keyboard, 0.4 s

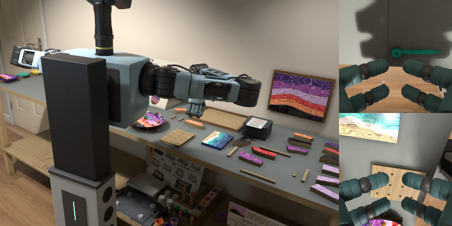R 140 522 1233, 0 100 0, -42 0 -91, 14, tips 19 -15 109, 19 15 109, -19 15 109, -19 -14 109. L -456 624 1504, 0 100 0, 85 0 -53, 14, tips 19 15 109, 19 -15 109, -19 -15 109, -19 15 109. Base. Camera 649, 1 38 93, 100 -4 0

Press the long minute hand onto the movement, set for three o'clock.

R> x1 L> d2 s1 x1
